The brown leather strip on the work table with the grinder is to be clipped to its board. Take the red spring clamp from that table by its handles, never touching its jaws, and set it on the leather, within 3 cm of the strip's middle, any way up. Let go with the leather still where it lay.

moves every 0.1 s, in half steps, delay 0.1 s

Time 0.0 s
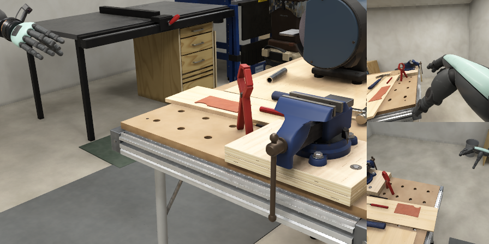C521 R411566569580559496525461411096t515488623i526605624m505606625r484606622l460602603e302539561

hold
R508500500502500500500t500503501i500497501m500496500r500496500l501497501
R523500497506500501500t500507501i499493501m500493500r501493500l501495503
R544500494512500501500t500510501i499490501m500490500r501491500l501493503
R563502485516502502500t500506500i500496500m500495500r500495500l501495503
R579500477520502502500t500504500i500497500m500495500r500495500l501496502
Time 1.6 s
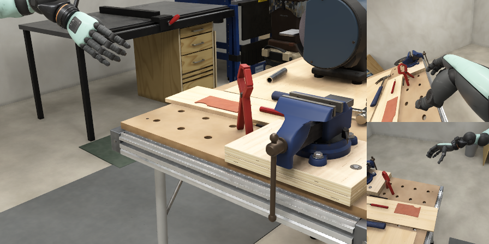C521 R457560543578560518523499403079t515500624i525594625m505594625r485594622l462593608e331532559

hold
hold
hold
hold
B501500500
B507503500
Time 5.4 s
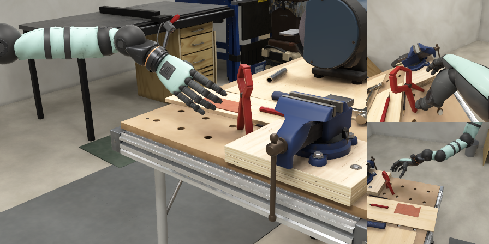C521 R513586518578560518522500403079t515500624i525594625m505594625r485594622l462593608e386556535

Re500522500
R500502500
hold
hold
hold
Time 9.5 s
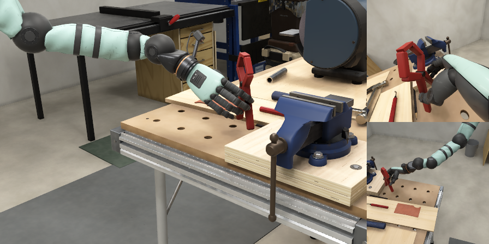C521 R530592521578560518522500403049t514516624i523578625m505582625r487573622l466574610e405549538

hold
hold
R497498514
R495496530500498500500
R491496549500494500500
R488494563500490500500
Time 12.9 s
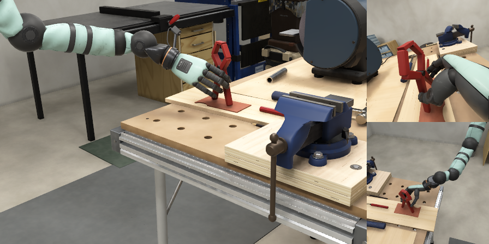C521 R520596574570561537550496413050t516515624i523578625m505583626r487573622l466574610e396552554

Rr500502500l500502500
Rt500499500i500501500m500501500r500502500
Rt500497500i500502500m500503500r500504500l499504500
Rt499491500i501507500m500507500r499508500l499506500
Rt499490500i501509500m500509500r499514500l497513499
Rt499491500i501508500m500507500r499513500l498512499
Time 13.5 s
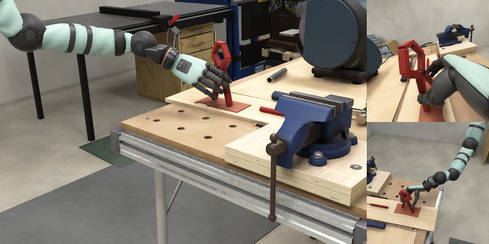C521 R520596574570561537550496413060t516510624i524583625m505587626r486578622l465579610e396552554

Rt500496500m500503500
Rm500500499
R498500498m500498500
R488496491m500498500
R473490484
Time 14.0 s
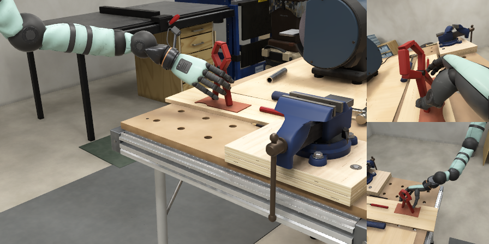C521 R520596574570561537550496413075t515502624i524591625m505593625r485591622l463590609e396552554

R455482473
R444470467
R442462465
R449458470
R464464480
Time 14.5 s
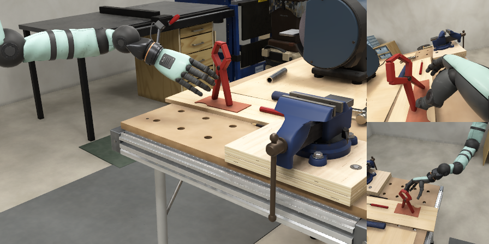C521 R507589567570562537550496413074t515502624i525591625m505592625r485591622l463590609e382561547

R478476487
R491488494
hold
hold
hold
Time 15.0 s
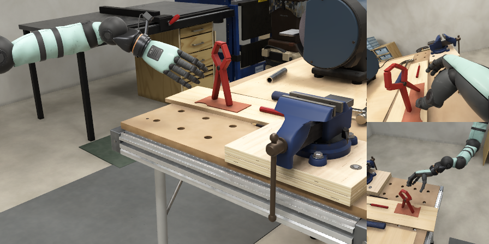C521 R502583563570561537550496413074t515502624i525591625m505592625r485591622l463590609e377563544

hold
hold
hold
hold
hold
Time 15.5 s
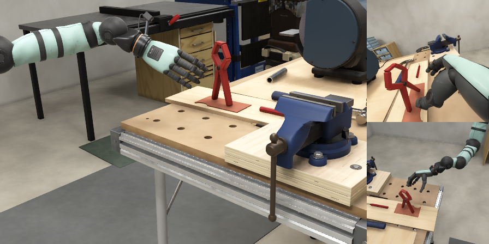C521 R502583563570561537550496413074t515502624i525591625m505592625r485591622l463590609e377563544

hold
hold
hold
hold
hold
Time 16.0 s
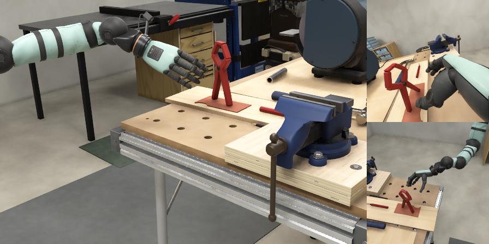C521 R502583563570561537550496413074t515502624i525591625m505592625r485591622l463590609e377563544

done
